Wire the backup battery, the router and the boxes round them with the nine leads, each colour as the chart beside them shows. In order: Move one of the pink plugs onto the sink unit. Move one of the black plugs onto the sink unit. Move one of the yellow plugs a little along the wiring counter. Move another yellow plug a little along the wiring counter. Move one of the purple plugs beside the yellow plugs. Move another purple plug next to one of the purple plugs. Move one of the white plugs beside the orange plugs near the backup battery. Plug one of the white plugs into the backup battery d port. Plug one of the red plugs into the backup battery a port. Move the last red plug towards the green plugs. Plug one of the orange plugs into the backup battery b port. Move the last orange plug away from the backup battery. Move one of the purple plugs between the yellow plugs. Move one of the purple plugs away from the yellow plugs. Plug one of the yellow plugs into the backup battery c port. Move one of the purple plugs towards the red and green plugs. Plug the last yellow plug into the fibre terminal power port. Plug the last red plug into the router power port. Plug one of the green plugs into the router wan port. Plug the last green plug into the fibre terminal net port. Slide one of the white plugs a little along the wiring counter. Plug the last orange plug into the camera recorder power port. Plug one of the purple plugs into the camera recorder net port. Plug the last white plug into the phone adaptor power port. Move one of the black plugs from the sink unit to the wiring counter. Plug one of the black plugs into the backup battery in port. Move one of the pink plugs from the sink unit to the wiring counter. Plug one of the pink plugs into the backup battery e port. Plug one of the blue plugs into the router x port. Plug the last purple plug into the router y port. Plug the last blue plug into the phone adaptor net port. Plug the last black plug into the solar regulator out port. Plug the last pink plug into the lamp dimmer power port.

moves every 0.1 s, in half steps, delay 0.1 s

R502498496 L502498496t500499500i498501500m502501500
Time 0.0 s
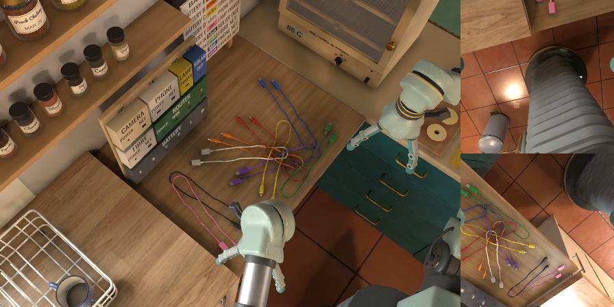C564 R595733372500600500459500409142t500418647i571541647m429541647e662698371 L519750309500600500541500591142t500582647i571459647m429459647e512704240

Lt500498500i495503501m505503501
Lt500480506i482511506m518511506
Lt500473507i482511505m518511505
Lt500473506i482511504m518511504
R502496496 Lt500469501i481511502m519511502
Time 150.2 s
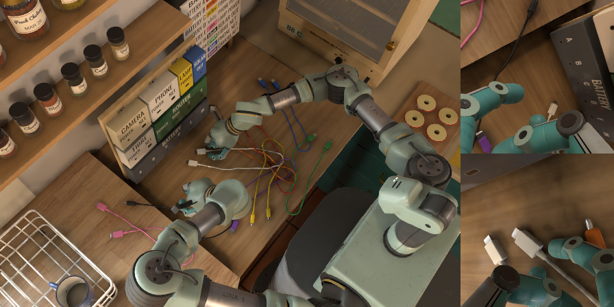C564 R488829417448585494585552510031t500528600i518511647m482511647e586766437 L474792363447577537437436543033t500472602i520489646m480489647e468720289

hold
R506506498
R507500499
R513490500
R521478500500500500500e513484510
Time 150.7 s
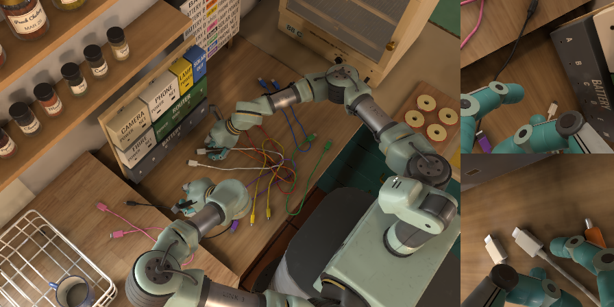C564 R488829417449586494585552510035t500528602i521513648m480512648e586766438 L474792363447577537437436543033t500472602i520489646m480489647e468720289

R533470501500500503500i496496498m503497498e526480515
R542464504500500506500i492492495m505494496
R545466504498500507500i493493497m505495497
R539474503498500507500i498499499
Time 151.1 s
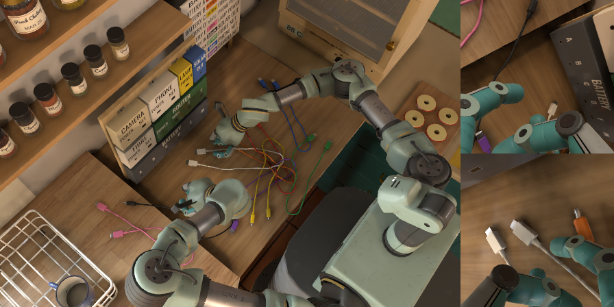C564 R494824417447584494584554510030t500528602i518509645m482510646e592763441 L474792363447577537437436543033t500472602i520489646m480489647e468720289

hold
R513494500m500501501
Ri501501501
hold
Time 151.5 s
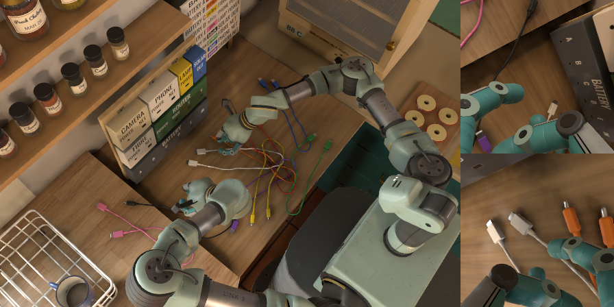C564 R497823418445583493583555509031t500528602i518510646m482511647e596762442 L474792363447577536437436543033t500472602i520489646m480489647e468720289

hold
R502492499
R502486499501500502500
R502484499
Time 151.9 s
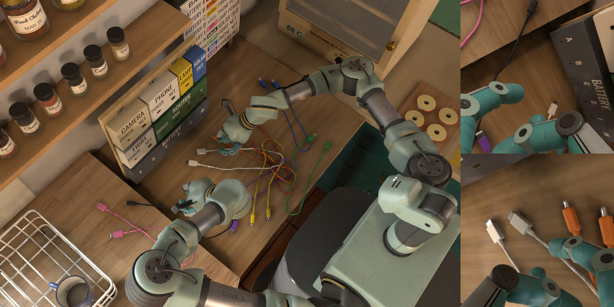C564 R497822418445583494583555509031t500528602i519511647m482511647e596762442 L474792363447577536437436543033t500472602i520489646m480489647e468720289

hold
hold
hold
hold
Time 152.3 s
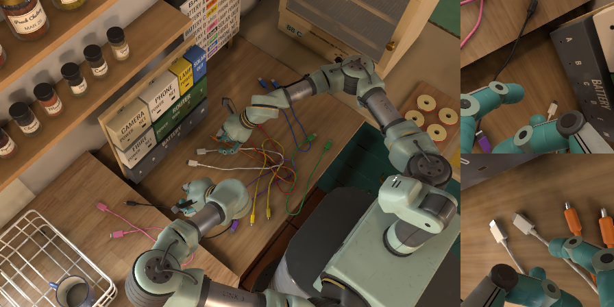C564 R497821418445583494583556509031t500528602i519511647m482511647e596762442 L474792363447577537437436543033t500472602i520489646m480489647e468720289

hold
R492502496500500503500
R482506494500500506500
R465514493498498510500
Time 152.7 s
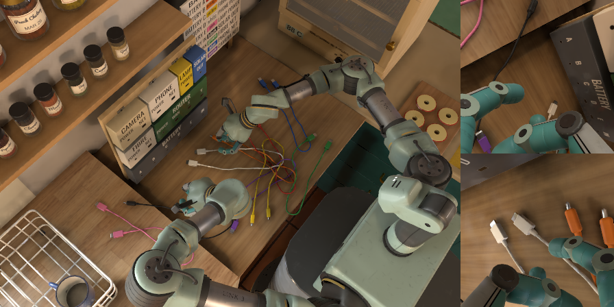C564 R496822418444582494582557509031t500528602i519511647m482511647e596762442 L474792363447577537437436543033t500472602i520489646m480489647e468720289

R452518493497498513500
R445522491499498514500
R447524493499500514500
R460524492499500511500
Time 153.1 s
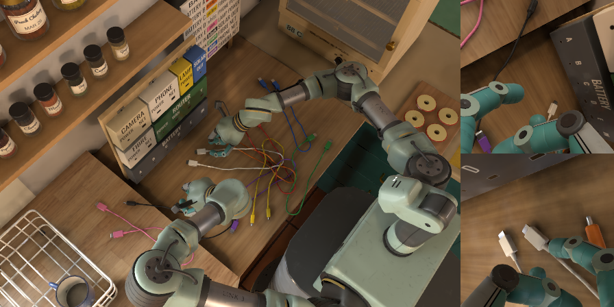C564 R487825417438578492578562510031t500528602i519511647m482511647e591767439 L474792363447577536437436543033t500472602i520489646m480489647e468720289

R475526495
R489522496
R496518498
hold
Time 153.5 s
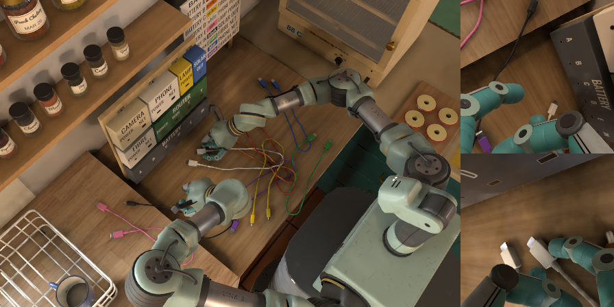C564 R484829416436577492576564509031t500528602i519511647m482511647e589771437 L474792363447577537437436543033t500472602i520489646m480489647e468720289

hold
Ri500501500
hold
Rm500502500
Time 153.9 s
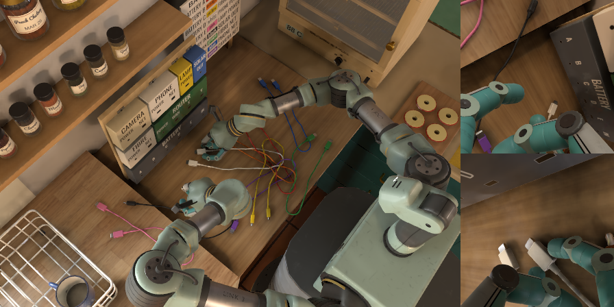C564 R484830416436576492576564509030t500528602i518510646m482510646e589772437 L474792363447577537437436543033t500472602i520489646m480489647e468720289

Ri500502501m500503500
Ri488494497m513494496
Ri487494496m514494495
hold
Ri490498496m509498496
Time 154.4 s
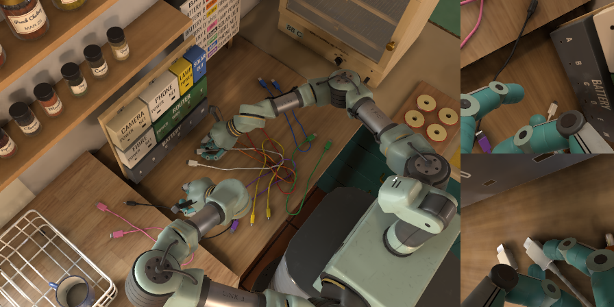C564 R484830416436577492576564509023t500528602i514506646m486506645e589772437 L474792363447577536437436543033t500472602i520489646m480489647e468720289

Rm509499497
hold
hold
hold
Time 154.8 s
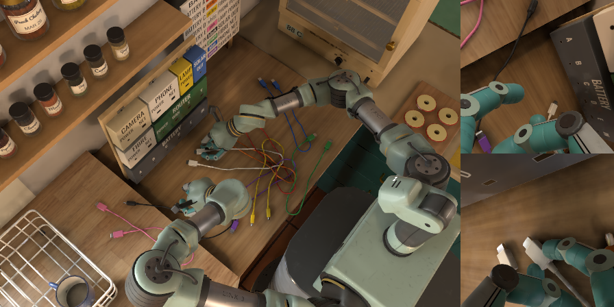C564 R484830416436577492576564509024t500528602i514506646m486506646e589772437 L474792363447577537437436543033t500472602i520489646m480489647e468720289

hold
hold
hold
R502490499
R500482497
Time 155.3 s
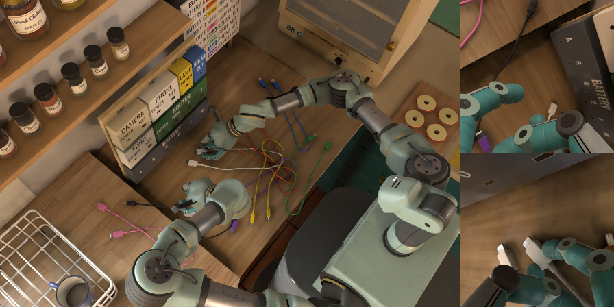C564 R484830416436577492576564509024t500528602i514506646m486506646e589772437 L474792363447577537437436543033t500472602i520489646m480489647e468720289

R499468498500502500500
R501456502500506500500
R506450510501514502500
R514450520501524502500
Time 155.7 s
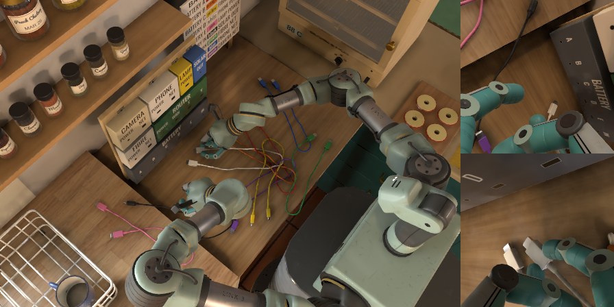C564 R484825416436577493576564508024t500528602i514506646m486506646e589769438 L474792363447577537437436543033t500472602i520489646m480489647e468720289

R527460529500534500500
R539470537500542500500
R549482543500548500500
R551490546500550500500
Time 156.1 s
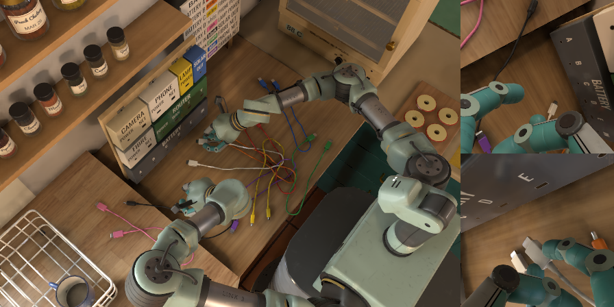C564 R488820422436576505576564494024t500528602i514506646m486506646e593767440 L474792363447577537437436543033t500472602i520489646m480489647e468720289

R551498546500550500500
R550502547500550500500e518500506
R548508548500550500500
R545512548502550499500
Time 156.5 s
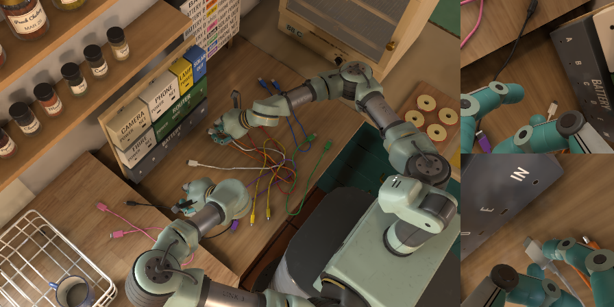C564 R496820430439576522572564473024t500528602i514506646m486506646e598767441 L474792363447577537437436543033t500472602i520489646m480489647e468720289

R538520549502550499500e494482502
R530526548502548499500e474458501
R517528548500546500500e462446498
R507530546500540500500e458458493
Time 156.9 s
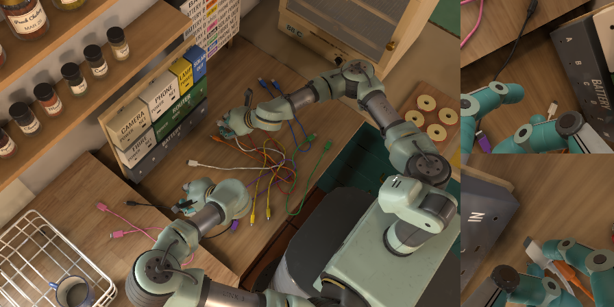C564 R502823439448577538562564455024t500528602i514506646m486506646e596762442 L474792363447577536437436543033t500472602i520489646m480489647e468720289

R500528537500532500500e460478489
R495526525502522499500e463498487
R496520514e477502491
R497514505
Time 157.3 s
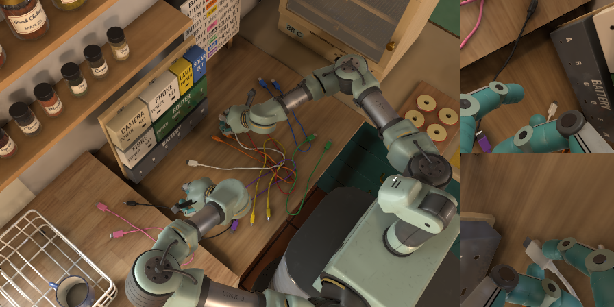C564 R502828445455577546553564445024t500528602i514506646m486506646e590760440 L474792363447577536437436543033t500472602i520489646m480489647e468720289

R500508503
hold
hold
hold
